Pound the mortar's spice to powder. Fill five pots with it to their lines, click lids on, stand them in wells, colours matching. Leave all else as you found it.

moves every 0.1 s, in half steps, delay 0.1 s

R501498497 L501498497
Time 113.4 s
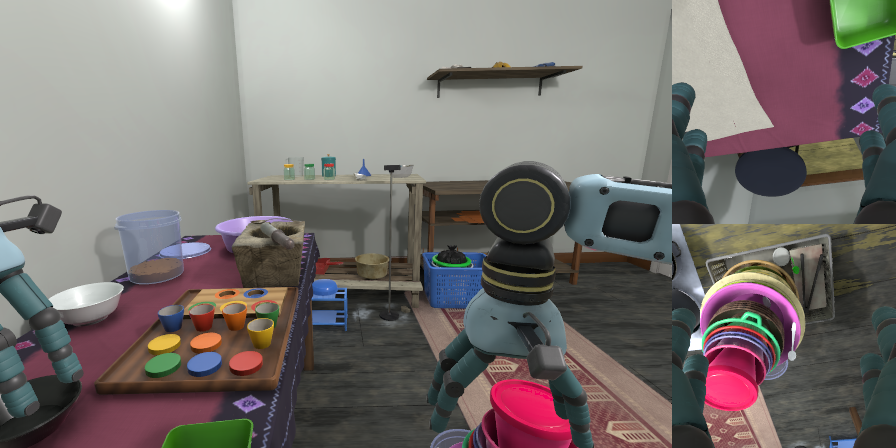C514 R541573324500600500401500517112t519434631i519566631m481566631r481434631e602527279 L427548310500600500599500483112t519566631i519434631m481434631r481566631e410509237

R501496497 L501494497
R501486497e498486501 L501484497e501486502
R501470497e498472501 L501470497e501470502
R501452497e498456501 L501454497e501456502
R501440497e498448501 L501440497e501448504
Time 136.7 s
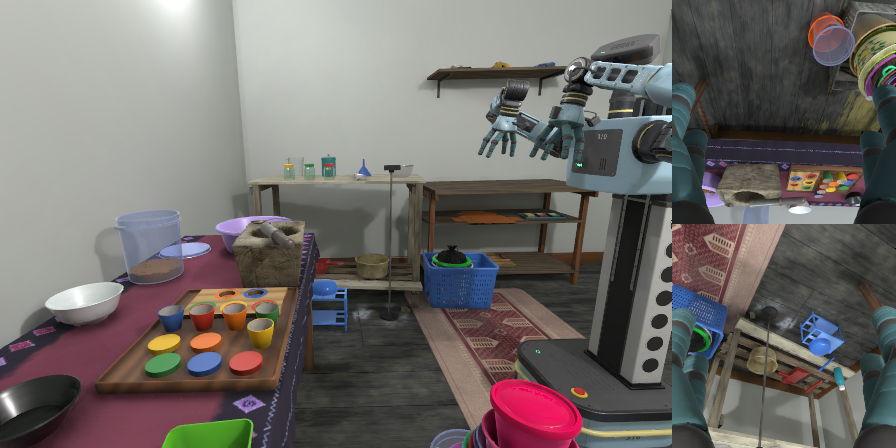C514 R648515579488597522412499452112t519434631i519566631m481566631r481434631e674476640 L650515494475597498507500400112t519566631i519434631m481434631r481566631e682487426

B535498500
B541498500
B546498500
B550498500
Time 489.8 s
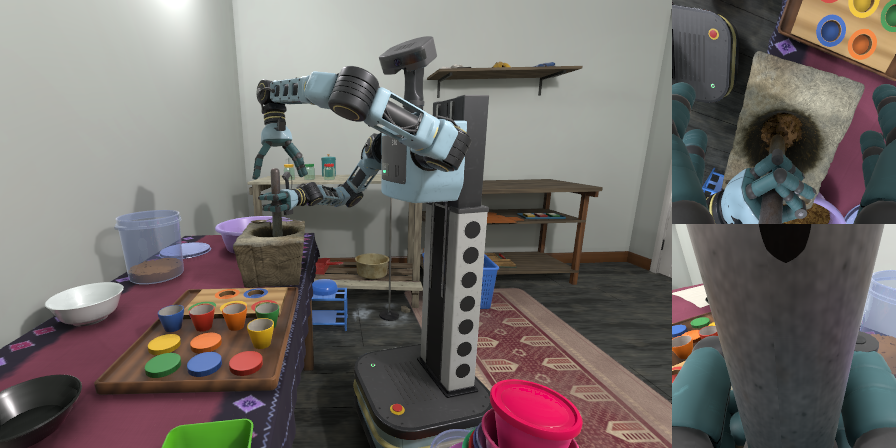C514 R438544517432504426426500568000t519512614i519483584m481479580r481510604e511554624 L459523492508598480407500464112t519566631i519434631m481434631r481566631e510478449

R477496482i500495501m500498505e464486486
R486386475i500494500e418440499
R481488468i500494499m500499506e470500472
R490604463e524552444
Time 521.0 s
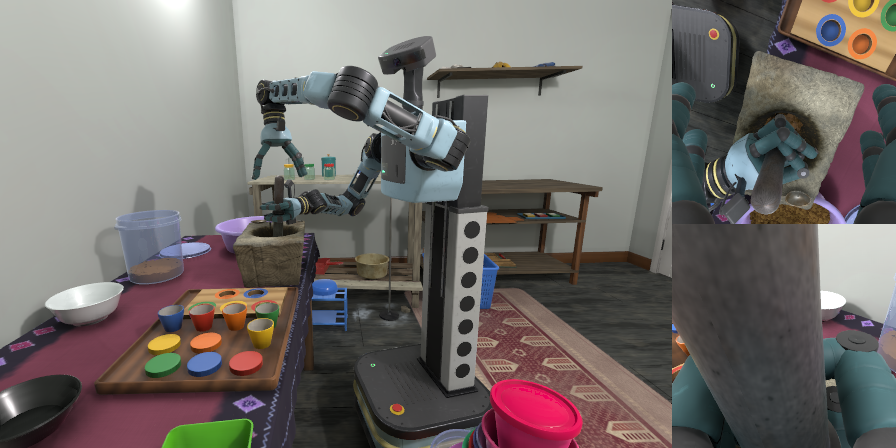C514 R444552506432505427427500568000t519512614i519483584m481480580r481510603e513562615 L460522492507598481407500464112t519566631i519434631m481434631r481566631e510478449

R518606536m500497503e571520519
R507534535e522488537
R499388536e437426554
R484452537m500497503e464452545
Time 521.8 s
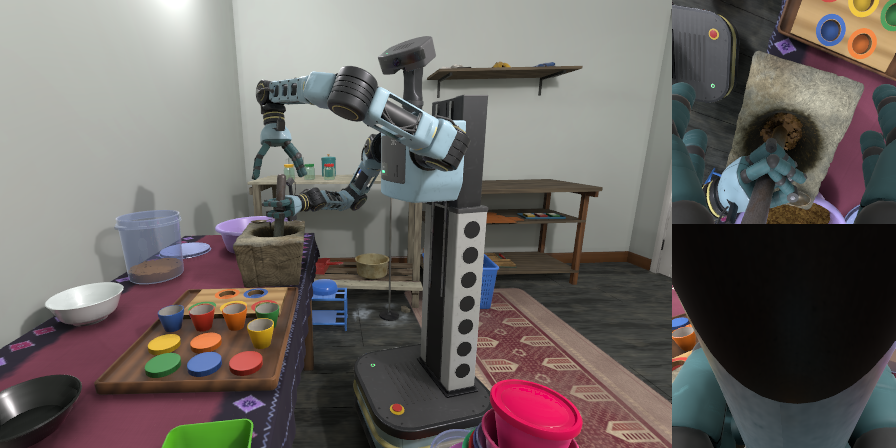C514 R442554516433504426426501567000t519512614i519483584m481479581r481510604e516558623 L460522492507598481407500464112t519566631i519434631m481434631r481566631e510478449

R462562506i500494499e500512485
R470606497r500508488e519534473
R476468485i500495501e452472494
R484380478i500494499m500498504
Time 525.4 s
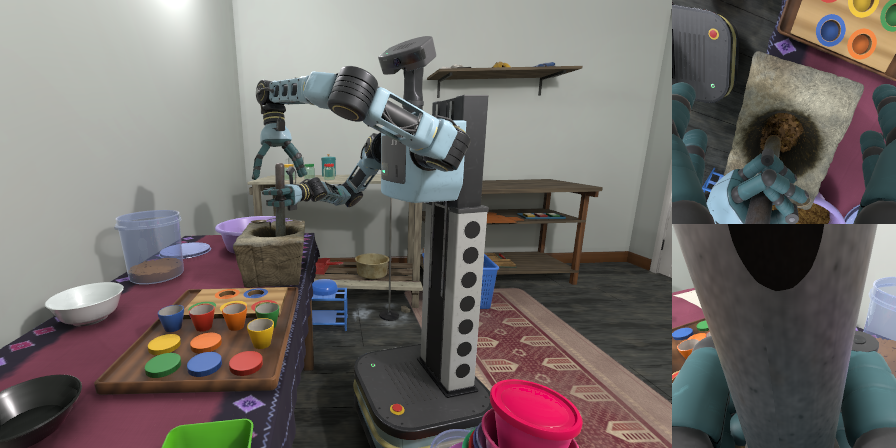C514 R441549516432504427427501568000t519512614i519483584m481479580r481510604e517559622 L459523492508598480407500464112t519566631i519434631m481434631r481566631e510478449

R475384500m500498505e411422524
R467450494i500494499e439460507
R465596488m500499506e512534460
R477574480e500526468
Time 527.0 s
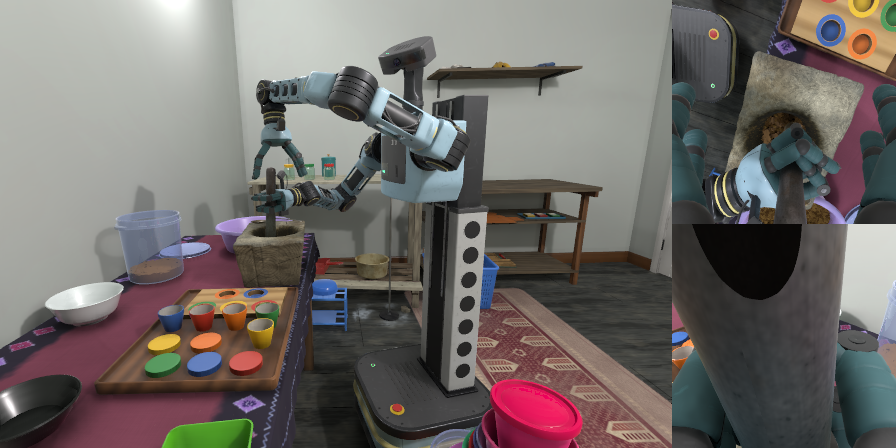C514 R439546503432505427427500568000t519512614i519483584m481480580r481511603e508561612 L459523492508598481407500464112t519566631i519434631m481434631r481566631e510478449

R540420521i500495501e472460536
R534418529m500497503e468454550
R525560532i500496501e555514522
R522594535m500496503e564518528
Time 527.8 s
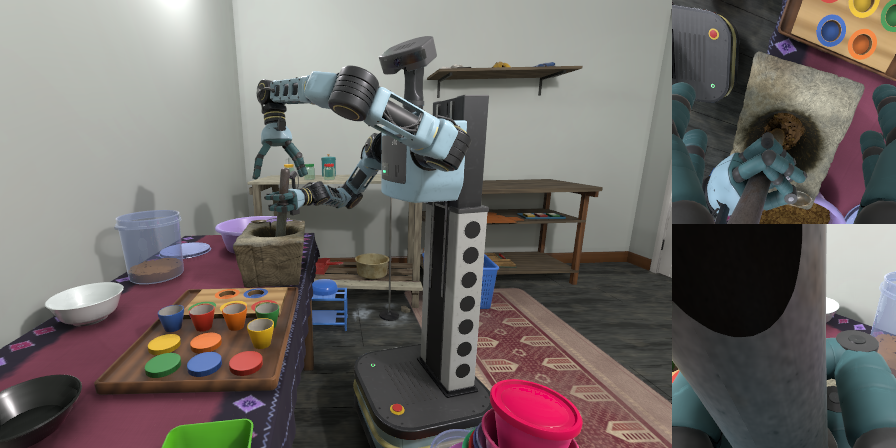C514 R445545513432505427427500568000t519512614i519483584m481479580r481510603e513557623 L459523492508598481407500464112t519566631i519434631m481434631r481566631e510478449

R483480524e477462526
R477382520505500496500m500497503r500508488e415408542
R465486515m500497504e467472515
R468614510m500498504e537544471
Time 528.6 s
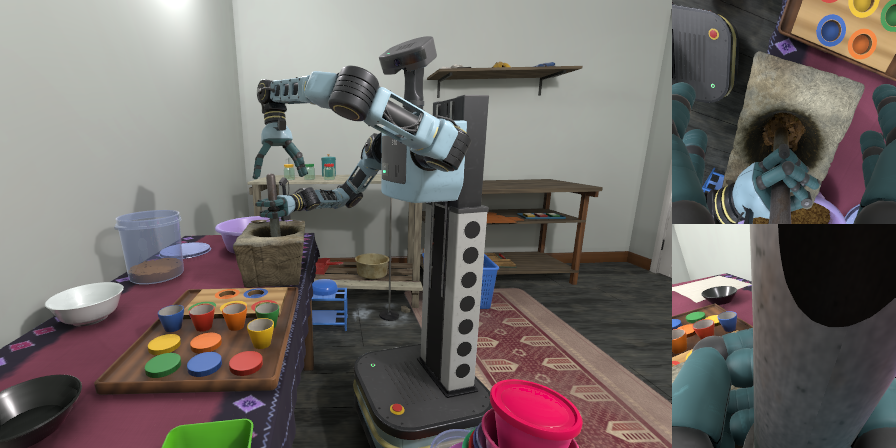C514 R435546516432503427427501568000t519512614i519483584m481479580r481510604e507553623 L460523492507598480407500464112t519566631i519434631m481434631r481566631e510478449

R486660477m500499507e558580437
R491534471i500494500m500500507e495522466
R502378466i500494499e420446494
R504446461e455482483
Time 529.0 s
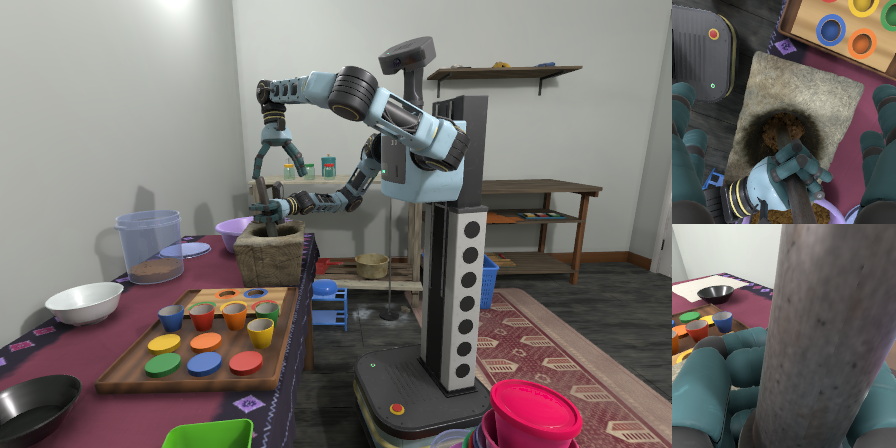C514 R432555512432505426426501568000t519512614i519483584m481480580r481510603e509559616 L460522492507598480407500464112t519566631i519434631m481434631r481566631e510478449

R510586459m500499506r500508488e528544449
R522546464e511526469
R533378471m500498505r500508488e437456495
R530316482e410426514
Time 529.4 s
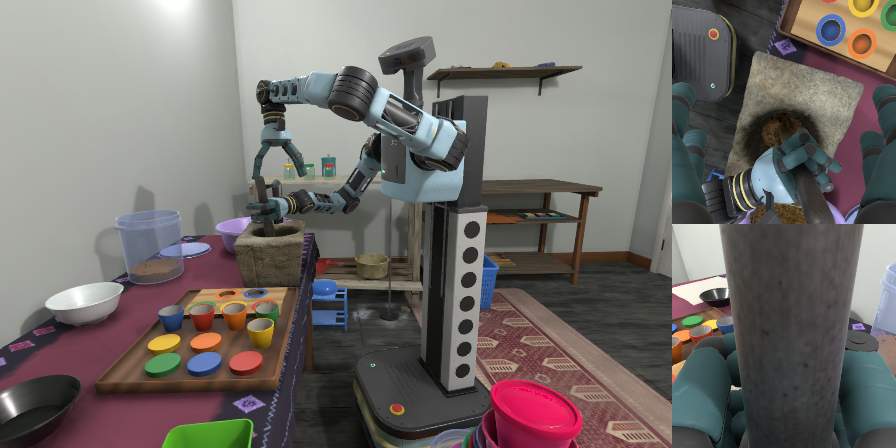C514 R433554506432506427427501568000t519512614i519483584m481480580r481511603e507560612 L460522492507598480407500464112t519566631i519434631m481434631r481566631e510477449

R524362490504498499500e430440512
Ri500494500e467468509
Ri500495501e485484505
R504490499504500499500i500496501m500497504e489488504
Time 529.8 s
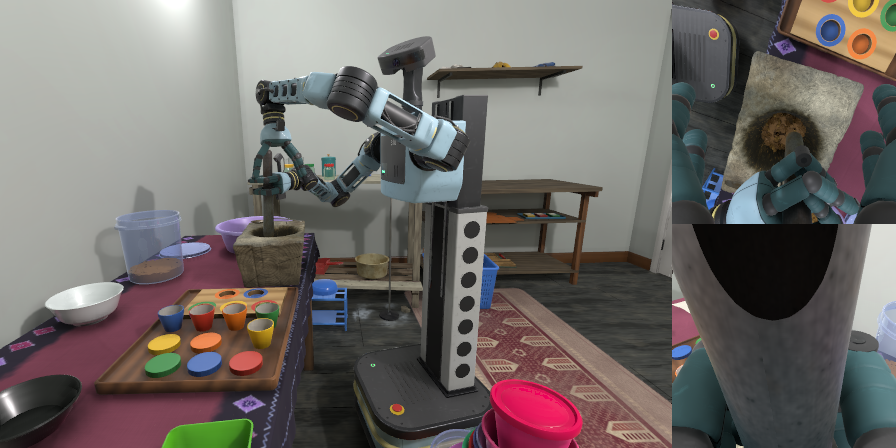C514 R436534504432505426426500568000t519512614i519483584m481480580r481511603e500554613 L460523492508598480407500464112t519566631i519434631m481434631r481566631e510477449

Rm500497503e490490503
Re490490503
Rm500496503e490490503
Rm500496502e490490503
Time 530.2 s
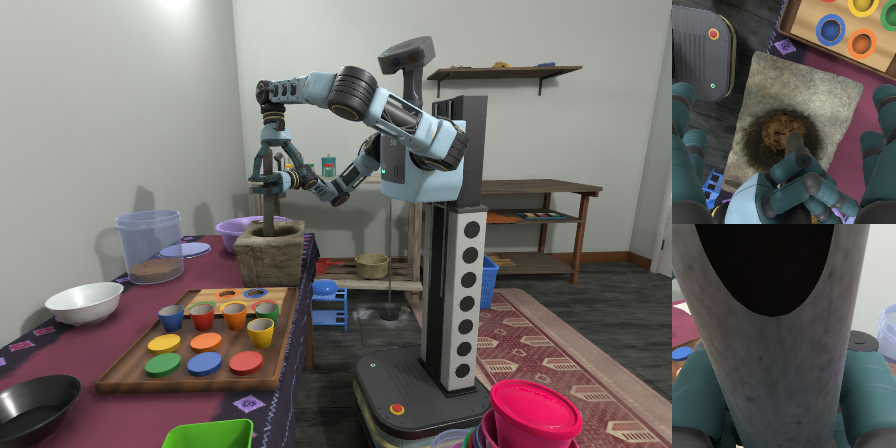C514 R436533504432504426426500568000t519512614i519483584m481480580r481511603e500554613 L459523492508598480407500464112t519566631i519434631m481434631r481566631e510477449

Re489490504
R507568496e527526498
R515702489503500497500e602588471
R530682490e600580476
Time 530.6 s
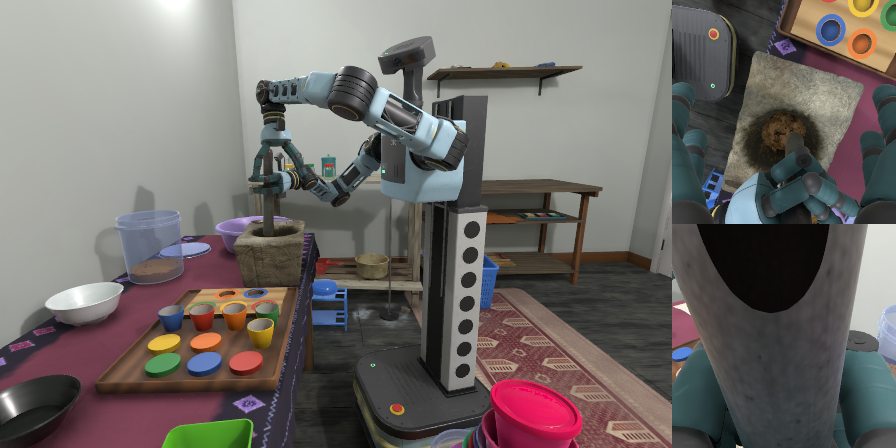C514 R436538504432504426426500568000t519512614i519483584m481480580r481511603e505559611 L460523492507598480407500464112t519566631i519434631m481434631r481566631e510477449

R544488499e503498510
R549412507i500495500m500495501e468464531
R544540511i500494499e542514514
R540596521i500495500e568528516
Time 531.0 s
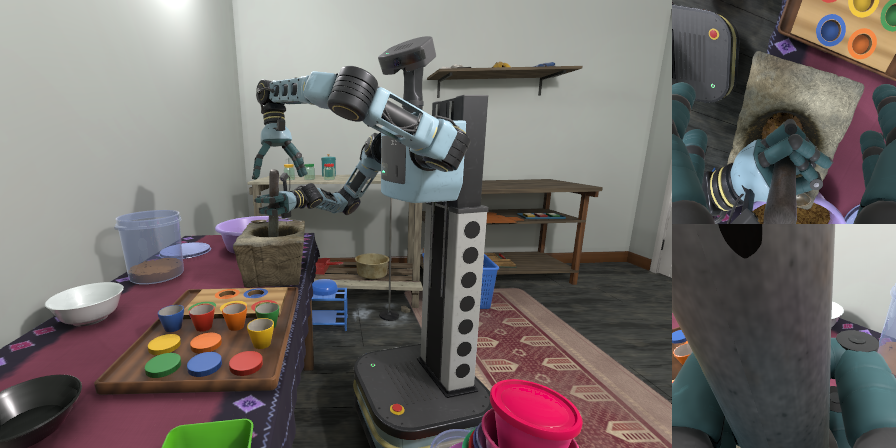C514 R441545504432503426426500568000t519512614i519483584m481480580r481510603e511562612 L460523492508598481407500464112t519566631i519434631m481434631r481566631e510477449

R529456531i500495501m500496502e488470540
R524406536i500496501e457444556
R512528538e530492534
R512606538m500496503e566516523
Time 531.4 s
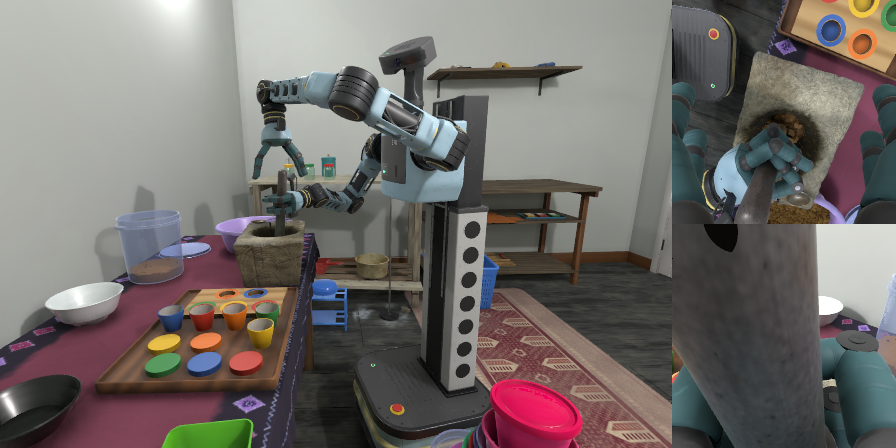C514 R445545509432504426426500568000t519512614i519483584m481479580r481510603e514561618 L459523492508598481407500464112t519566631i519434631m481434631r481566631e510478449

R501480535m500497503e488464542
R492390534e429422554
R477498533m500497504r500508488e486474528
R478610528m500498505e545524496
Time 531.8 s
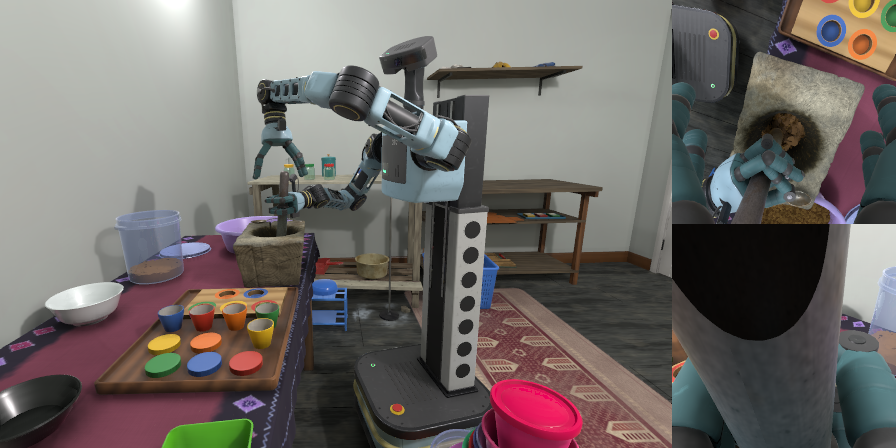C514 R444545514432503426426500568000t519512614i519483584m481479580r481510604e514557623 L460523492507598481407500464112t519566631i519434631m481434631r481566631e510478449

R476532516e497490509
R475378508e411418531
R465446503i500494499m500499506e438454516
R464596499m500499506e514530470
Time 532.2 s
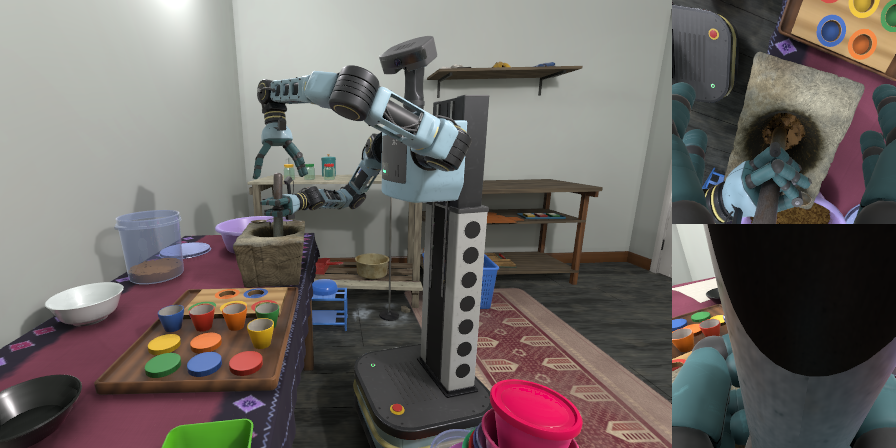C514 R439545517432503426426501568000t519512614i519483584m481479580r481510604e510554624 L460523492507598481407500464112t519566631i519434631m481434631r481566631e510478449

R473574488e500522475
R483408478i500495501e425446497
R490390474506500498500i500494499m500500507e422446500
R489514472e486512471
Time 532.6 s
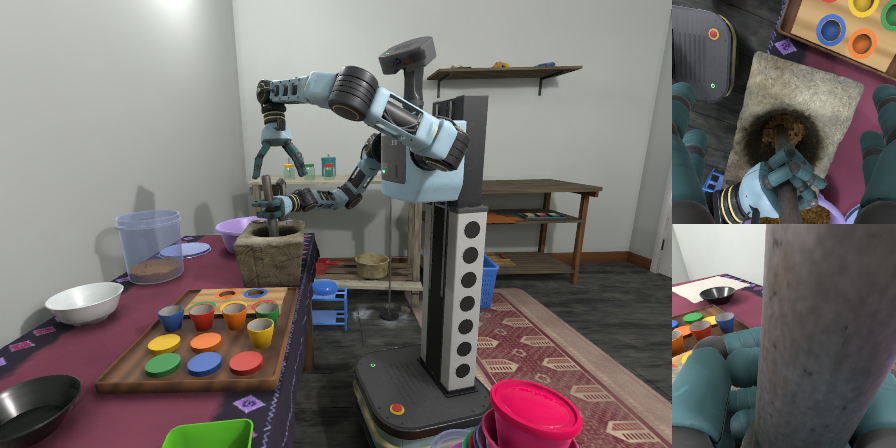C514 R433546515432503427427501568000t519512614i519483584m481479581r481510604e506554621 L460523492507598480407500464112t519566631i519434631m481434631r481566631e510477449

R493660471r500508488e554576439
R500554468i500495501e507532464
R514382464m500499506r500508488e429450494
R519432462i500494499e455476491
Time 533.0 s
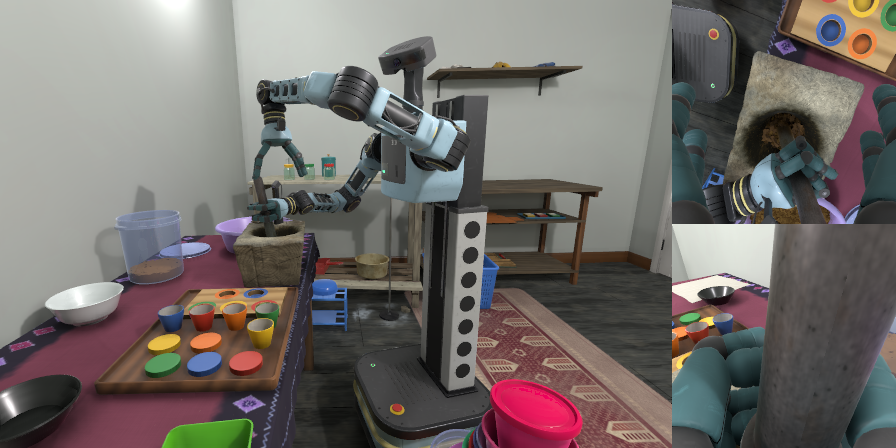C514 R431555510433505426426501568000t519512614i519483584m481480580r481510603e508559614 L460522492507598480407500464112t519566631i519434631m481434631r481566631e510478449

R524580463m500498505r500508488e536544457
R534560470e526534475
R542406480i500494500e457468503
R544442488502500499500i500494499m500498504e481482512
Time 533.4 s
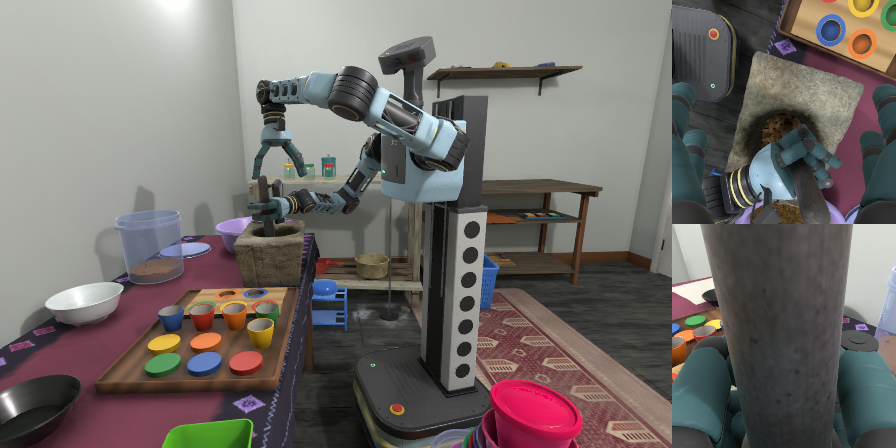C514 R435554504432506427426500568000t519512614i519483584m481480580r481511603e508561611 L460522492507598480407500464112t519566631i519434631m481434631r481566631e510478449

R546586492m500497504e565540487
R545560504i500494500e545524509
R545404515i500495501m500497503e464458533
R538446526e486470542
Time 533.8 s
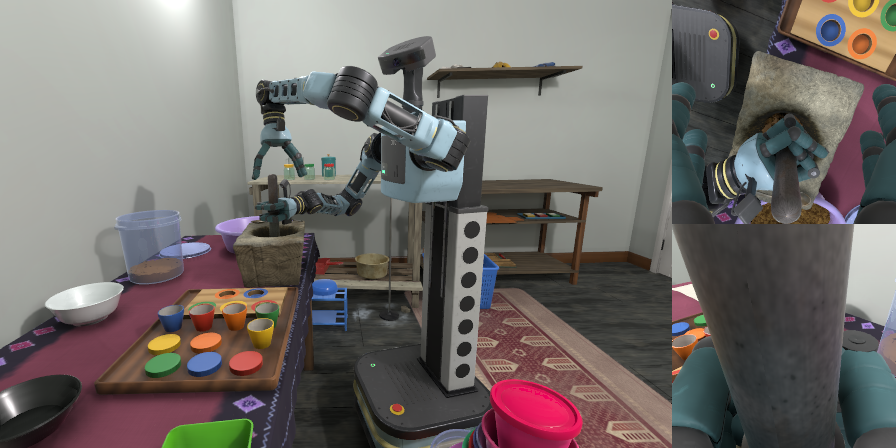C514 R441554504432505427426500568000t519512614i519483584m481480580r481511603e512563612 L460522492507598480407500464112t519566631i519434631m481434631r481566631e510478449

R534586527i500496501m500496503e569522518
R526560534m500496502e545506534
R516402537i500495501e454438553
R503438541e469450554
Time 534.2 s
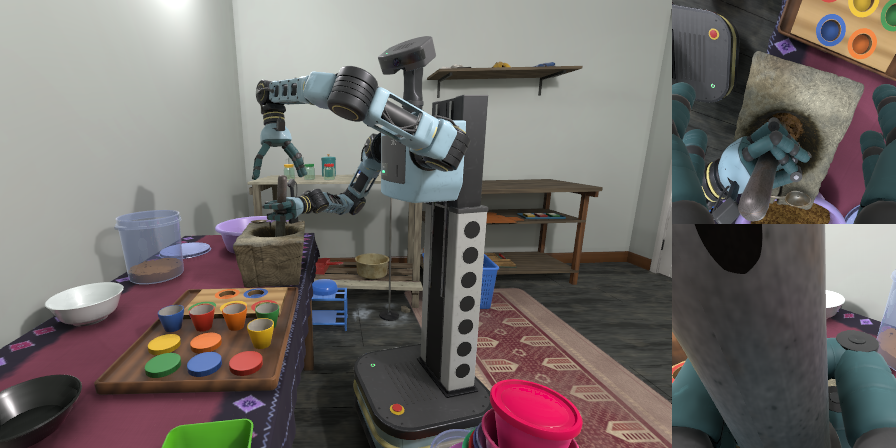C514 R446555508432505427426500568000t519512614i519483584m481480580r481510603e515561618 L460522492507598481407500464112t519566631i519434631m481434631r481566631e510478449

R498584539i500496501e555514516
R494582533e540506521
R486416528m500496503e442430542
R475412527r500508488e430428544
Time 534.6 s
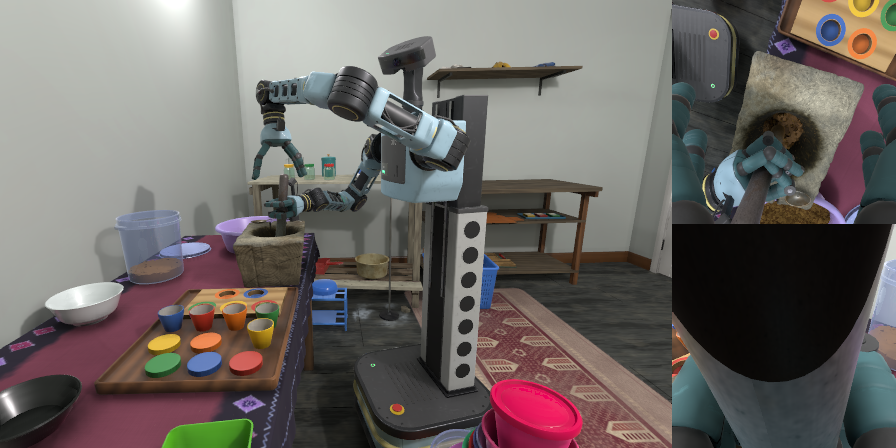C514 R444555514433504426426500567000t519512614i519483584m481479581r481510604e517559622 L460522492507598481407500464112t519566631i519434631m481434631r481566631e510477449

R466560524m500497503e510506499
R473602513e525526488
R475464500m500497504e454462506
R477388493i500494500m500498505e417432516
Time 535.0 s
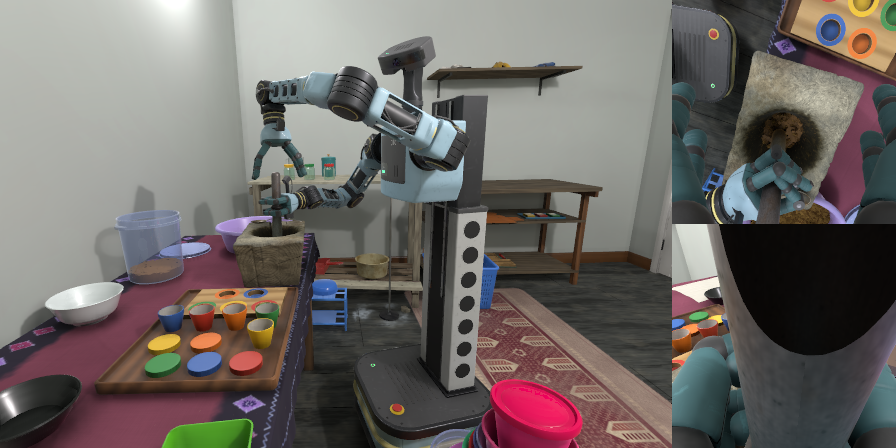C514 R439555517433504426426501567000t519512614i519483584m481479581r481509604e515558622 L460522492507598480407500464112t519566631i519434631m481434631r481566631e510478449

R464506486i500494499e476502478
R472604479m500499506e521548453
R484502471e471500476
R497346470m500500507e403422504
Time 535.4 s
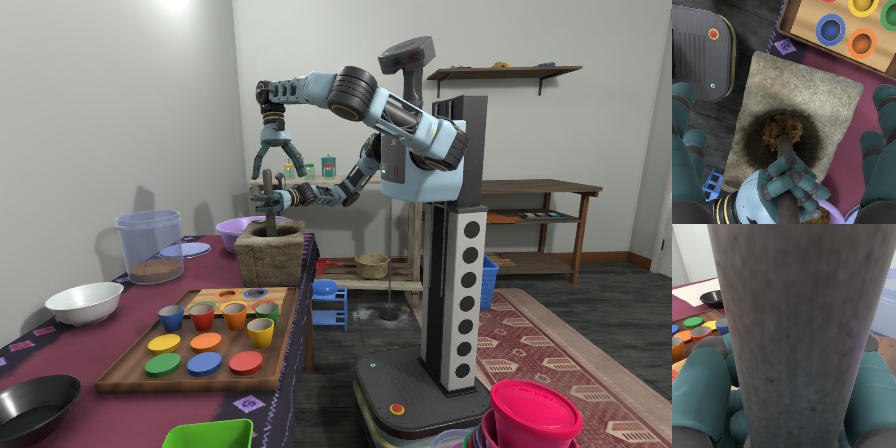C514 R433555514432504426426501568000t519512614i519483584m481479581r481510604e511559618 L460523492507598480407500464112t519566631i519434631m481434631r481566631e510477449

R503322478e398406516
R511382488r500508488e433428513
R511454496r500508488e471464507
Ri500495501m500499506e487482504
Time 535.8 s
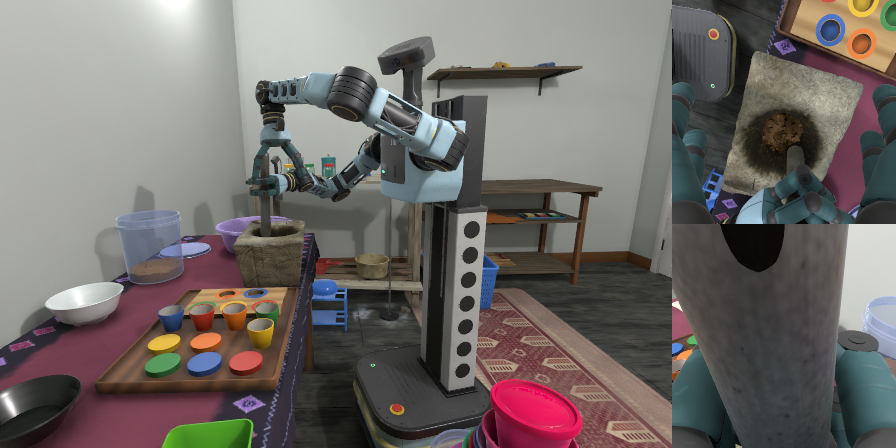C514 R432534511432504427427500568000t519512614i519483584m481480580r481510603e500549620 L459523492508598480407500464112t519566631i519434631m481434631r481566631e510477449

R504488499i500496501e490488501
Rm500498505e490488503
Rr500508488e490488503
Rm500498504e490490503
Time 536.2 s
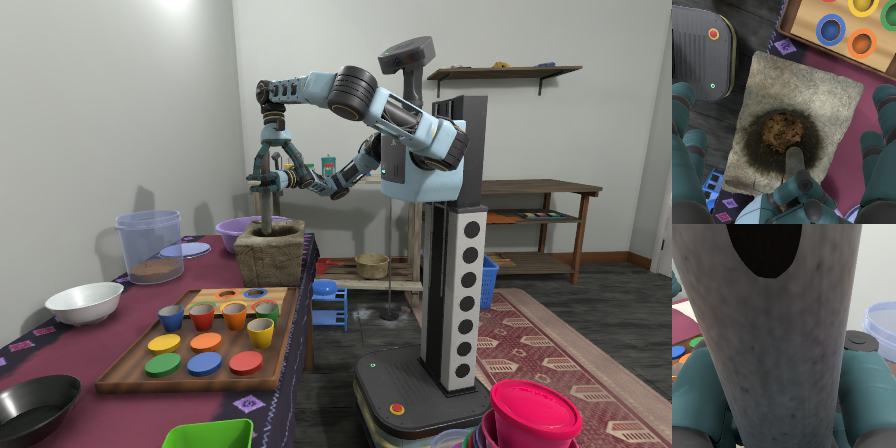C514 R432533511432504426426500568000t519512614i519483584m481480580r481511603e500548620 L459523492508598480407500464112t519566631i519434631m481434631r481566631e510477449

R506498498m500497504e490490503
R500592487e530544482
R494720475m500497503e587610438
R505654465m500496503e555580449
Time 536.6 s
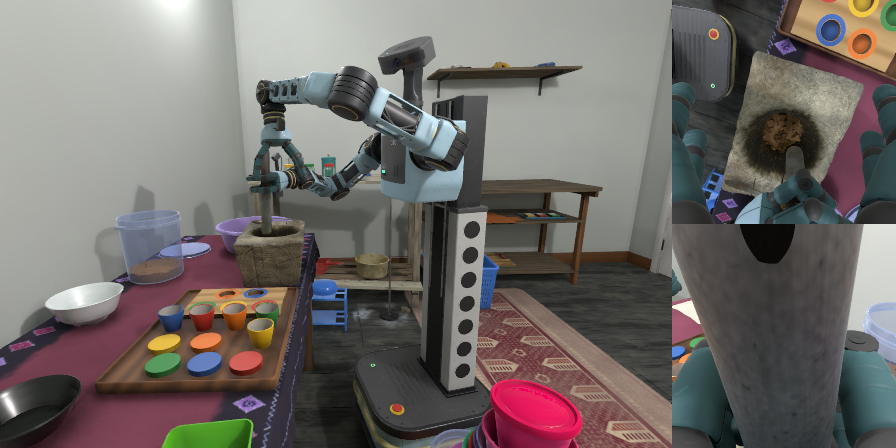C514 R432540510432504426426500568000t519512614i519483584m481480580r481511603e505556616 L460522492507598480407500464112t519566631i519434631m481434631r481566631e510477449

R522452465e463482484
R536426467i500494499m500496502e456470500
R538570469e538538469
R543586478e544540481
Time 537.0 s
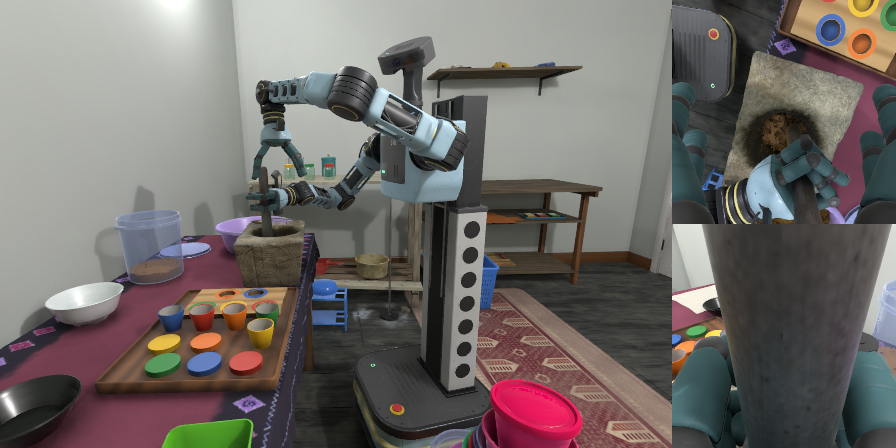C514 R434545505432504426426500568000t519512614i519483584m481480580r481511603e506559612 L459523492508598480407500464112t519566631i519434631m481434631r481566631e510478449

R544424492i500495501e470472510
R545420502i500494499r500508488e469466527
R544566505e558530502
R545582515i500494500m500496502e557528515
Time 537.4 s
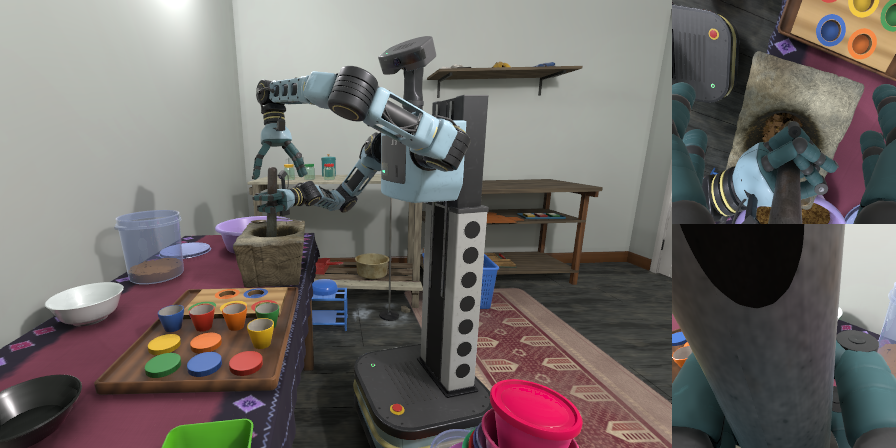C514 R440546503432504427427500568000t519512614i519483584m481480580r481510603e509561612 L459523492508598481407500464112t519566631i519434631m481434631r481566631e510478449

R538420526i500495501e472458538
R530418534e468450552
R521558533e554510523
R518598536i500496501m500497503e563518526
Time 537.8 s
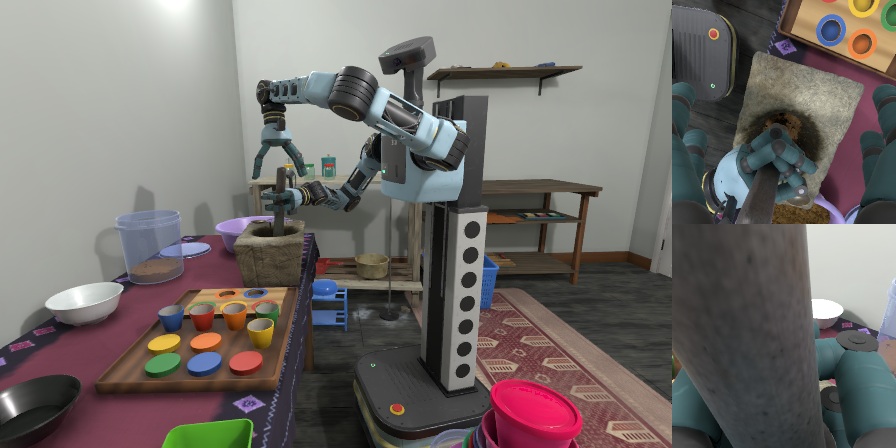C514 R445545507432505427426500568000t519512614i519483584m481480580r481510603e512560617 L459523492508598481407500464112t519566631i519434631m481434631r481566631e510477449

R505442536i500495501e471448547
R495398537e439426558
R483530537502500499500i500496501m500497503r500508488e512490524
R483616531505500496500e553528502
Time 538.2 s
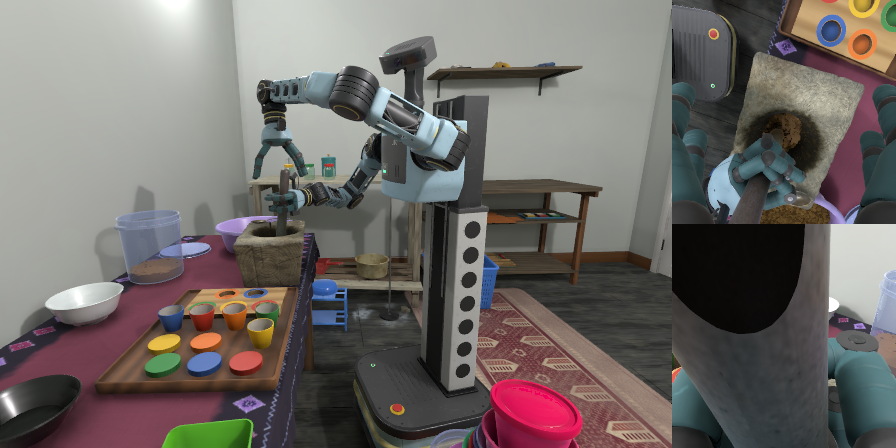C514 R445545513432504426426500568000t519512614i519483584m481479580r481510603e513556623 L459523492508598481407500464112t519566631i519434631m481434631r481566631e510478449

R481504521504500499500e487476519
R478376516m500497504e412406539
R464464512m500498504r500508488e451458518
R465608507r500508488e528540470
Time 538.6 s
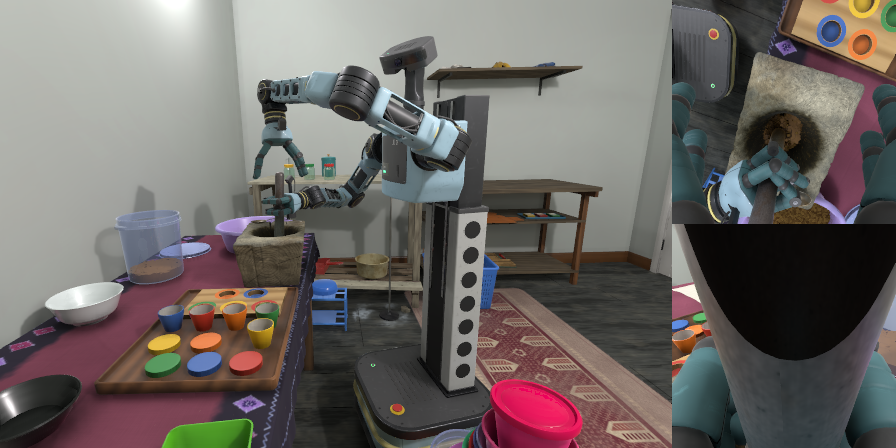C514 R440545516432503427426500568000t519512614i519483584m481479580r481510604e510552625 L460523491507598481407500464112t519566631i519434631m481434631r481566631e510478449

R471568495e507528475
R479402486m500499506e432450499
R478420478i500494499e437462493
R476574472e511540448
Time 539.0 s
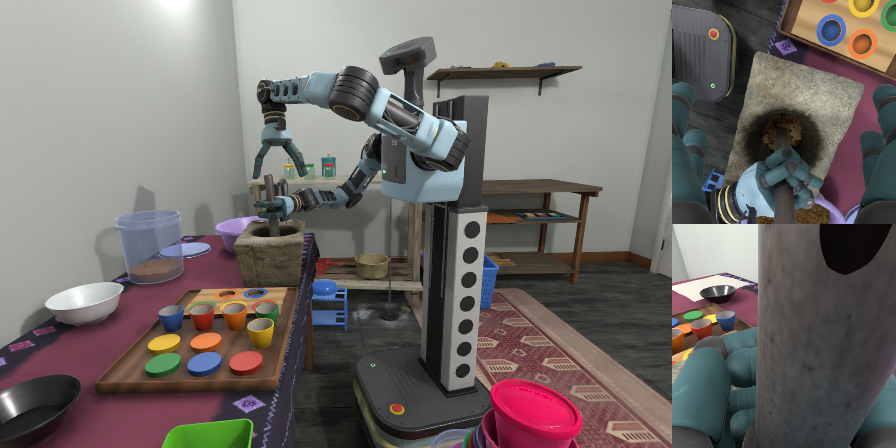C514 R434547515432503427427501568000t519512614i519483584m481479581r481510604e507554622 L460523492507598480407500464112t519566631i519434631m481434631r481566631e510478449

R491586465i500495500e512544454
R502426461i500495501r500508488e441468481
R512422458i500494499e442468489
R514566458m500499506e521538453
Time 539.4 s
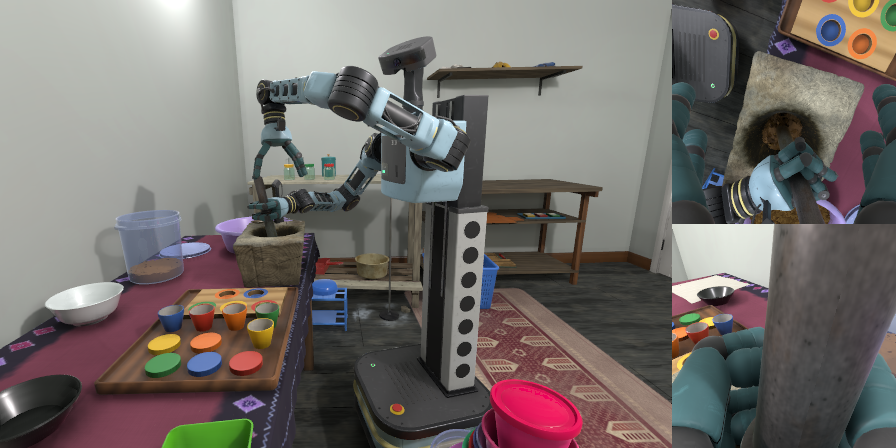C514 R431548510432504427427500568000t519512614i519483584m481480580r481510603e504556616 L460523492508598480407500464112t519566631i519434631m481434631r481566631e510478449

R526584462e530542463
R533426473i500494500r500508488e462474491
R540422481i500494499m500499506r500508488e465472507
R541568483e550540480
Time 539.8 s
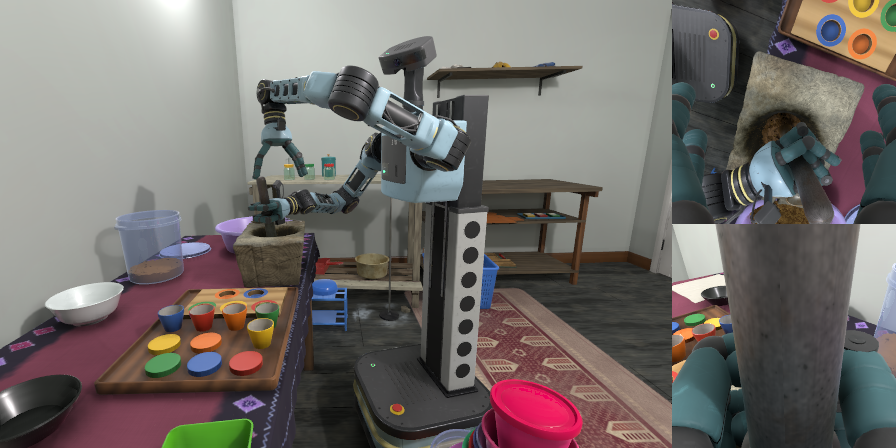C514 R434548504432504427427500568000t519512614i519483584m481480580r481511603e504558612 L460523492507598480407500464112t519566631i519434631m481434631r481566631e510477449

R548582491m500498505e553538494
R547420504i500495501e473470521
R545420515i500494499m500497504e474464538
R538566521e563524513
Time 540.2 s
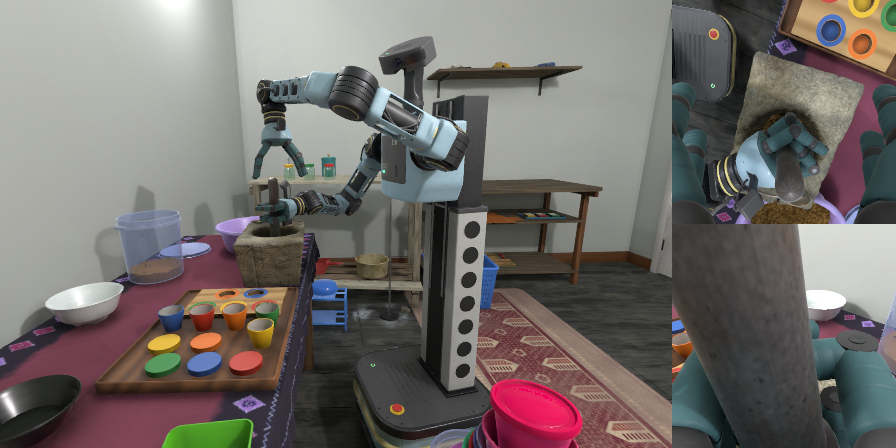C514 R441548503432504427427500568000t519512614i519483584m481480580r481511603e508560613 L460523492507598481407500464112t519566631i519434631m481434631r481566631e510477449

R534582529i500495501e561520527
R524420536i500496501m500497503e469450548
R515416541e461444557
R506560538e547508523
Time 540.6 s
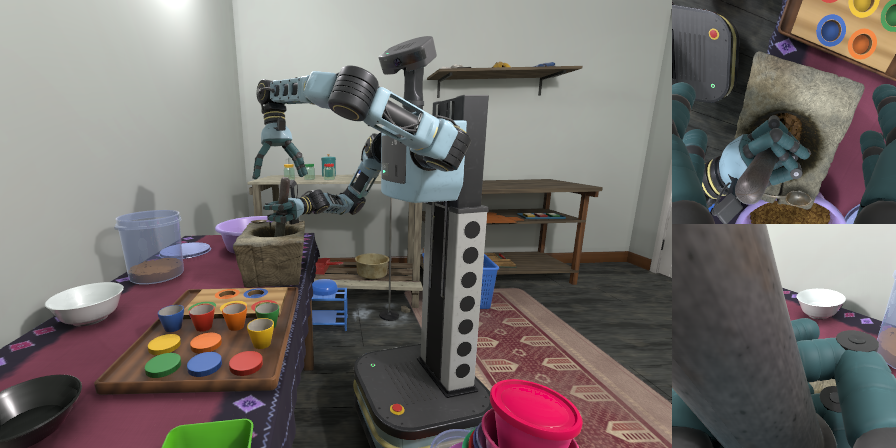C514 R445548508432504427427500568000t519512614i519483584m481480580r481511603e511559618 L460523492507598481407500464112t519566631i519434631m481434631r481566631e510477449

R503602537m500496503e557516521
R493452532e467448542
R487392531e428418550
R473514528r500508488e495484516
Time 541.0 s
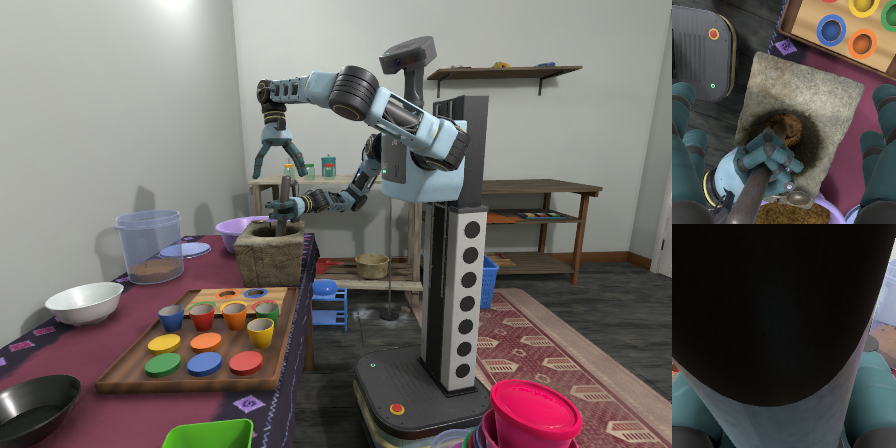C514 R444550514432504426426500568000t519512614i519483584m481479581r481510604e513556623 L460523492507598481407500464112t519566631i519434631m481434631r481566631e510478449

R476616523r500508488e550536486
R474518510e494496500
R478356503m500497504e407414526
R481322500506500498500i500494499e392396531
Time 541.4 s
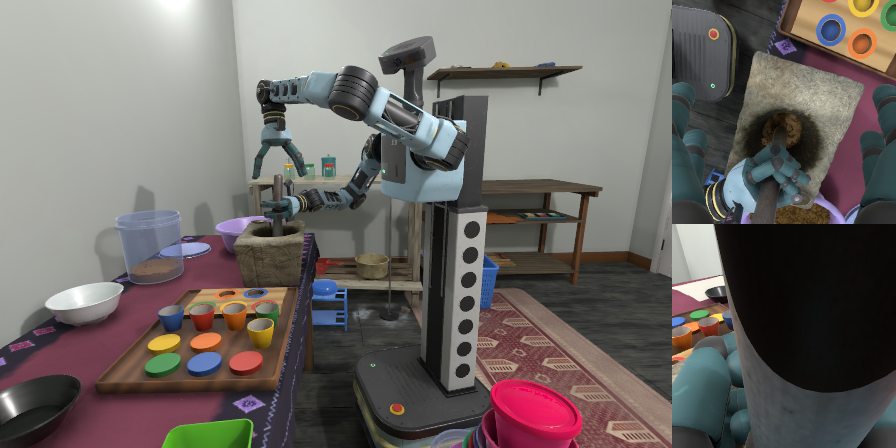C514 R439553517432504427426501568000t519512614i519483584m481479581r481510604e513556623 L460522492507598480407500464112t519566631i519434631m481434631r481566631e510478449

R496370499m500498505e422416525
Re464458514
Ri500495501e483480507
Rm500499506e489488504
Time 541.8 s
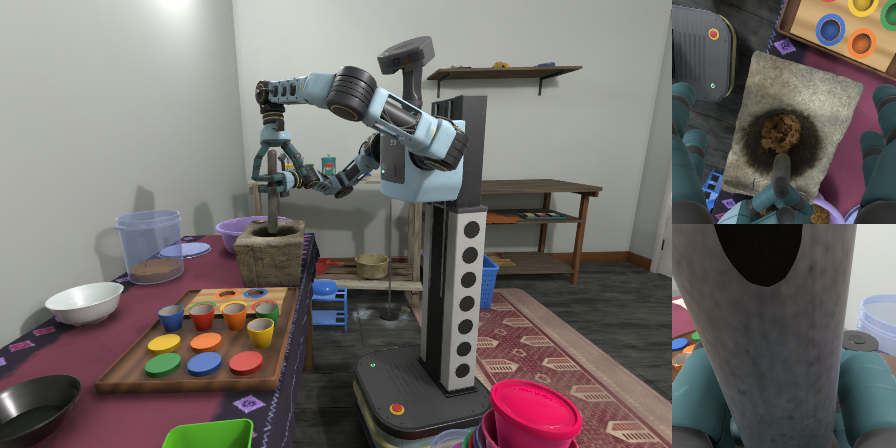C514 R437534517432505426426500568000t519512614i519483584m481479580r481510603e504547626 L460523492507598480407500464112t519566631i519434631m481434631r481566631e510477449

R504492499i500496501e490488503
Re490488503
R504492499505500496500m500499507e490490503
R495566497e520528489
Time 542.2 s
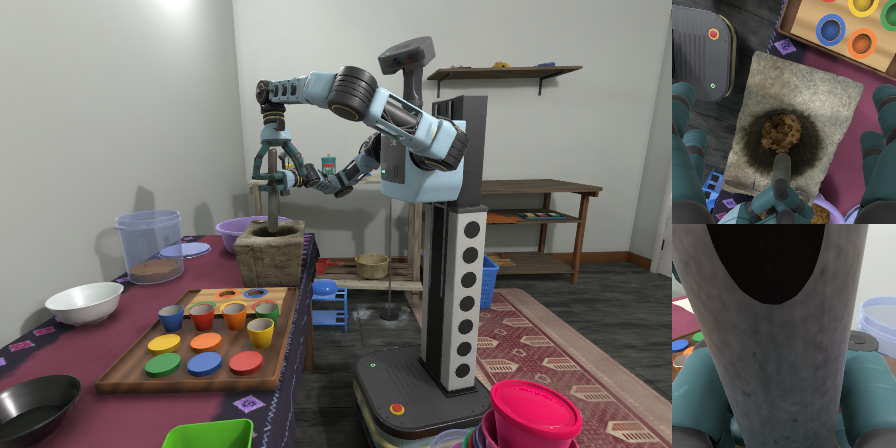C514 R437533517432504426426500568000t519512614i519483584m481480580r481510603e504547626 L459523492508598480407500464112t519566631i519434631m481434631r481566631e510477449

R479700492503500497500e576598450
R476692485505500496500m500500507e563588448
R483512474505500496500e471496482
R495384470i500495501e416440500
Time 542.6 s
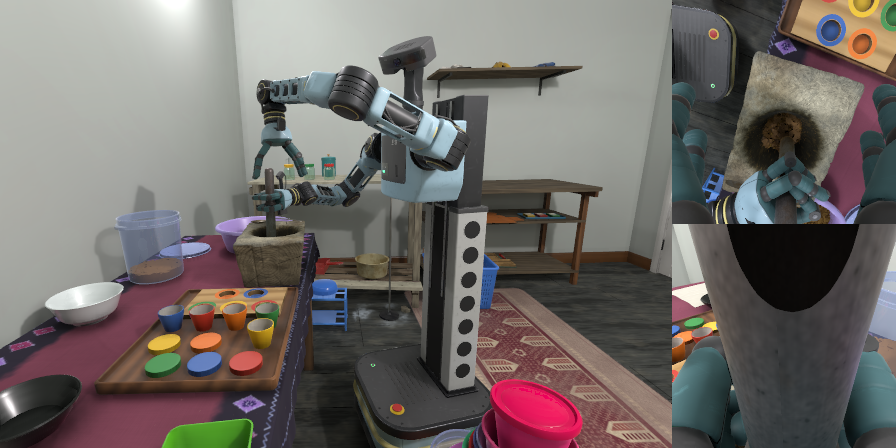C514 R434555515433504426426500567000t519512614i519483584m481480581r481510603e512559619 L460523492507598480407500464112t519566631i519434631m481434631r481566631e510477449

R494458468i500494499e457484484
R497618470m500499506r500508488e537558446
R502616468i500494500e539558452
R510434467m500498505e456476487
